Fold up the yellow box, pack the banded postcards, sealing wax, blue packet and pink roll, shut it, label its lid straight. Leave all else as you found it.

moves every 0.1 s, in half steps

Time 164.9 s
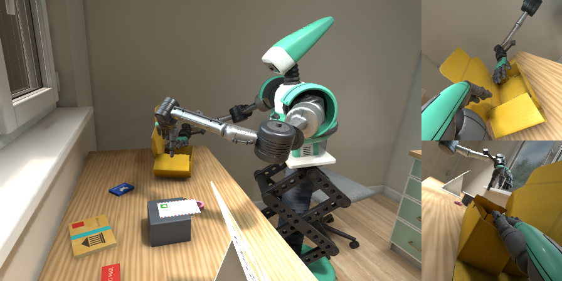C517 R470622549503578438476440424028t554604574i527641600m504653602r483645598l461621586e546581628 L467581479496597524517524404096t515513623i521399626m504394625r487394621l472397603e545553412

hold
Rt503499500l498497504
hold
Rt503499501
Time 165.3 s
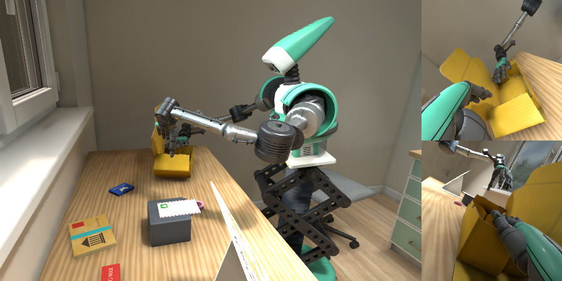C517 R470622549503578438476440423028t556604574i527641600m504653602r483645598l460624585e546581628 L467581479496597524517524404096t515513623i521399626m504394625r487394621l472397603e545553412

Rt502499501l499495505
Rt500500501l499496504
Rl499495505
Rt500499501
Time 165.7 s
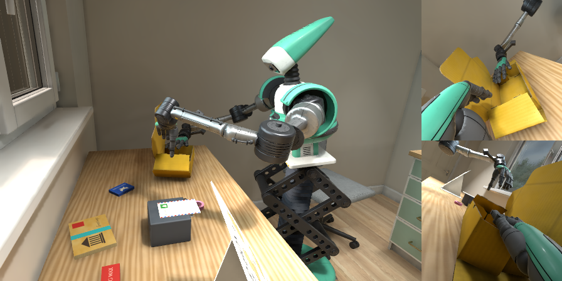C517 R470622549503578438476440423029t556604574i527641600m504653602r483645598l460623585e546581628 L467581479496597524517524404096t515513623i521399626m504394625r487394621l472397603e545553412

Rt502499501
Rt500499500
hold
Rt500500501
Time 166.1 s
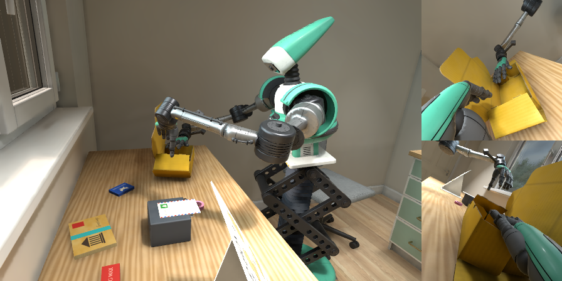C517 R471622549503578438476440423030t559602574i527641600m504653602r483645598l460622585e546581628 L467581479496597524517524404096t515513623i521399626m504394625r487394621l472397603e545553412

Rt498501501
Rt497502501
hold
Rt501499500
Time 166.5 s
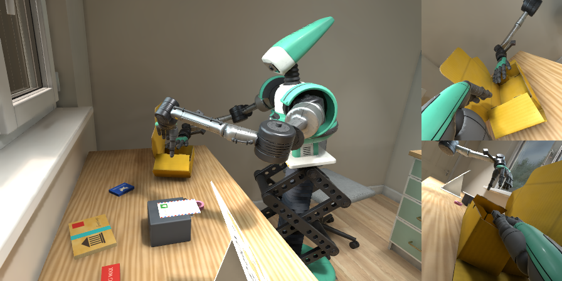C517 R470622549503578438476440423028t554604574i527641600m504653602r483645598l460622585e546581628 L467581479496597524517524404096t515513623i521399626m504394625r487394621l472397603e545553412

Rt500499500
hold
Rt499500501
Rt502499501
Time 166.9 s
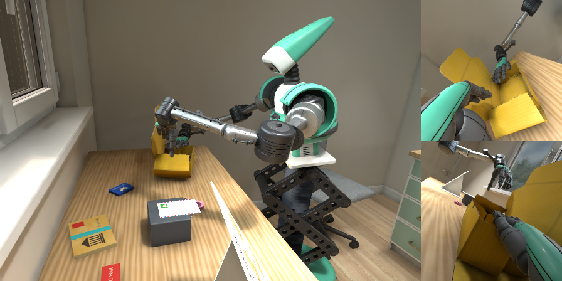C517 R470622549504578438476440423028t553604574i527642600m504653602r483645598l460622585e546581628 L467581479496597524517524404096t515513623i521399626m504394625r487394621l472397603e545553412

hold
Rt501500501
hold
Rt501499501
